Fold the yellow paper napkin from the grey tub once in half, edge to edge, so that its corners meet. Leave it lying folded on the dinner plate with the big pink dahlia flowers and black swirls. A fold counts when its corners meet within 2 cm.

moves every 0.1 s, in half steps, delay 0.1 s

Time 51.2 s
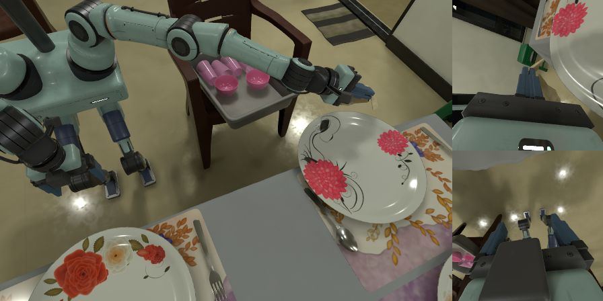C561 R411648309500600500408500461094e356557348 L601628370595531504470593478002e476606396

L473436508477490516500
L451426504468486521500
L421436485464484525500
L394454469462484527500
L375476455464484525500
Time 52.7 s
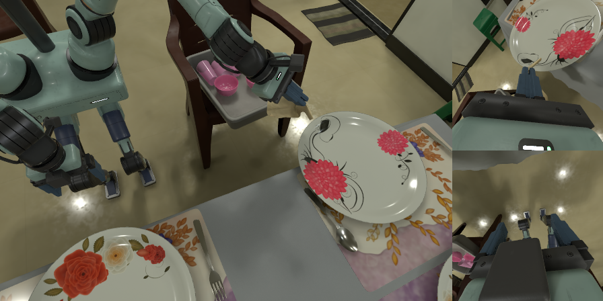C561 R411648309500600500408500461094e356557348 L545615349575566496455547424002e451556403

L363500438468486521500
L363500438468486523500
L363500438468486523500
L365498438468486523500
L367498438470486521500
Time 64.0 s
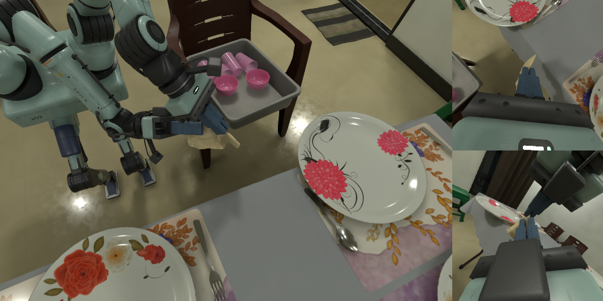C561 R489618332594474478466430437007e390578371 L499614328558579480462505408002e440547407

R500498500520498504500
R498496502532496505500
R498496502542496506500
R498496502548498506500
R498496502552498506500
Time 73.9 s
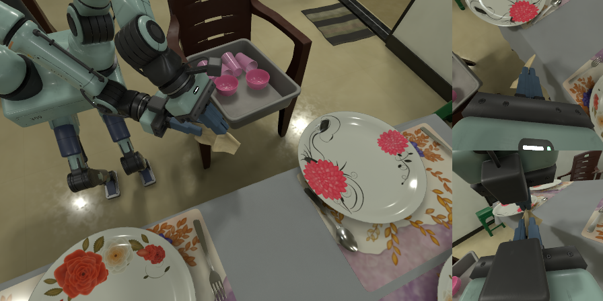C561 R488620333594507467467505406009e378565364 L499614328558579480462505408002e440547407

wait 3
R502508498499500506500
R502514498499498510500
R504522498499498516500
R506526499500498518500
R506530497500498520500
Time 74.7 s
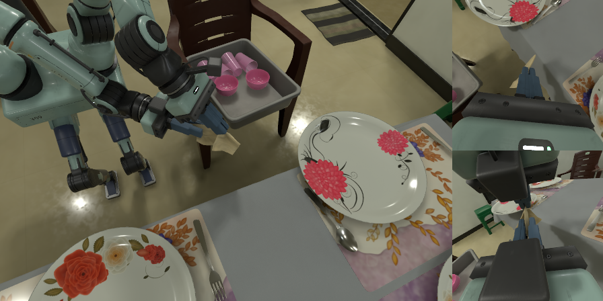C561 R488621333594510467467504406009e379566364 L499614328558579480462505408002e440547407

R508530499502500520500
R506530497502500520500
R506528499504500520500
R504526498504500518500
R504524498505500516500
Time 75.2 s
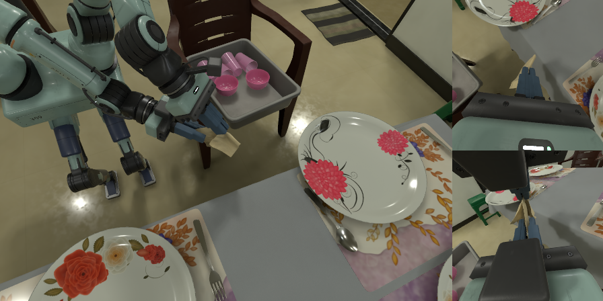C561 R490627332592522468467500406009e379566365 L499614328558579480462505408002e440547407

R504524500505500512500
R502522500503500510500
R502520500
R500516500
hold
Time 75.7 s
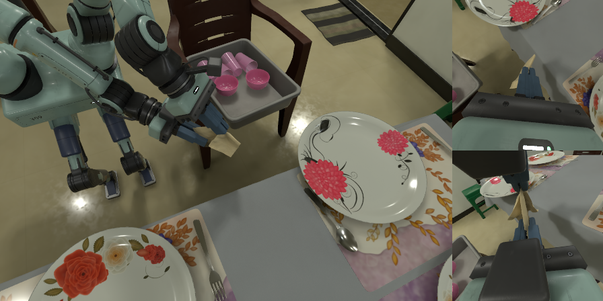C561 R490631332590531469467500406009e380567366 L499614328558579480462505408002e440547407

hold
hold
hold
hold
hold
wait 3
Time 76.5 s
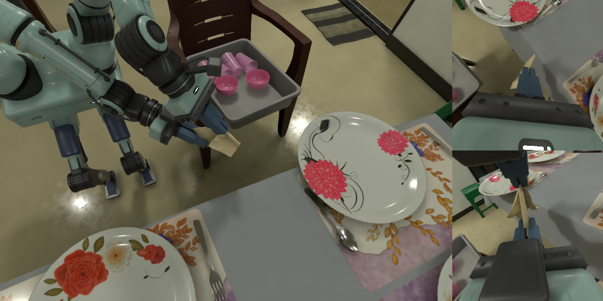C561 R490632332590531469467500406009e381567366 L499614328558579480462505408002e440547407

R498500498500500500527
hold
R497500494
R499498494500500498500
R499494492
R501486494
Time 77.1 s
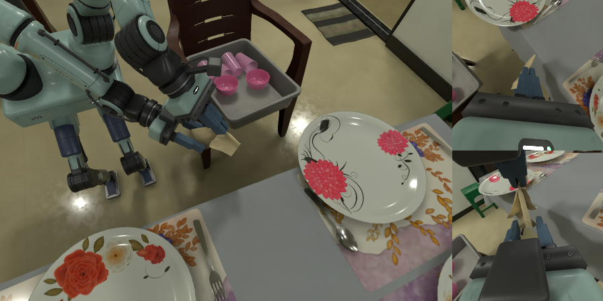C561 R490632331590531469467500406036e380567365 L499614328558579480462505408002e440547407

R500478496
R502472498
R502474498
R502478498
hold
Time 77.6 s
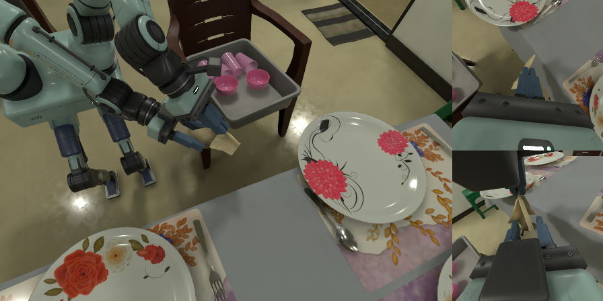C561 R490629331590530469467500406036e379566365 L499614328558579480462505408002e440547407

R500492500
hold
hold
hold
R496500504500500498510
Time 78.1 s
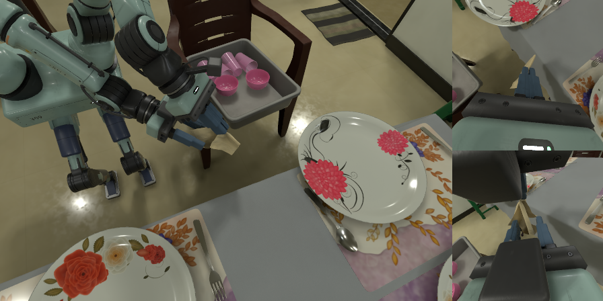C561 R490627331590531469467500406036e379565365 L499614328558579480462505408002e440547407

R491500509499500494516
R485500511495500488500
R483498513494500481494
R487492507490500475500
R494486501490500473488
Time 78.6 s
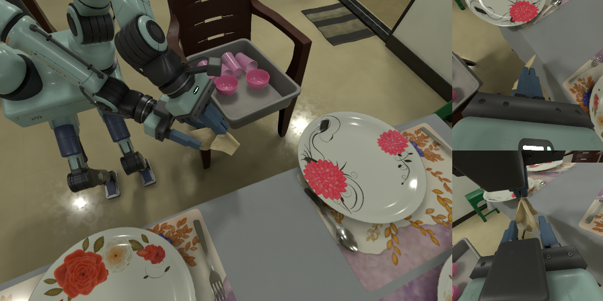C561 R488627332592524468467500406046e378565365 L499614328558579480462505408002e440547407

R502484496492500475500
R511486493494500479488
R515490491
R514496495497500492491
R512498497
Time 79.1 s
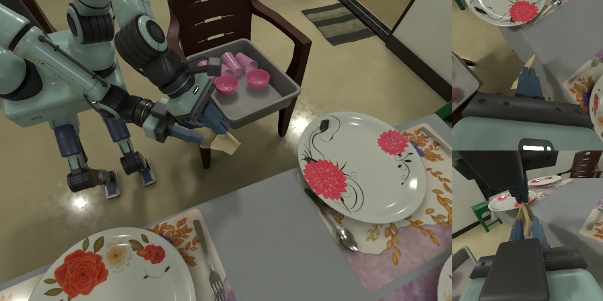C561 R489624331594510467467500406013e380568364 L499614328558579480462505408002e440547407

hold
hold
R502500500
hold
R502500500500500500497
hold
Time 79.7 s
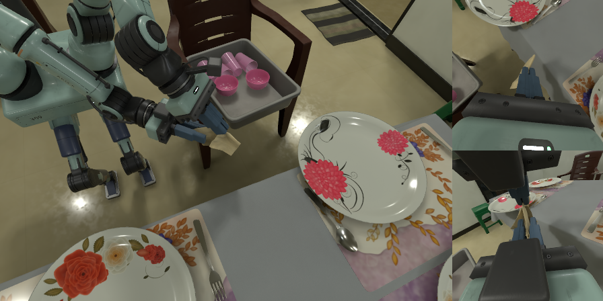C561 R490624331594509467467500406013e381569364 L499614328558579480462505408002e440547407

R500502500
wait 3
R500500500
hold
hold
R500504500502500502500
R500510500501500506500
R500516500503500508500
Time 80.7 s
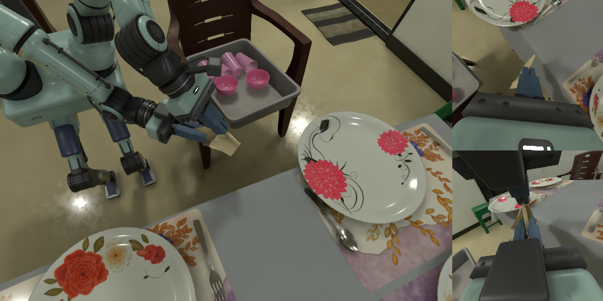C561 R490625331594509467467500406010e381569364 L499614328558579480462505408002e440547407

R498520500503500510500
R498522502503500510500
R496522502
R496518502501500508500
R496514502506500505500
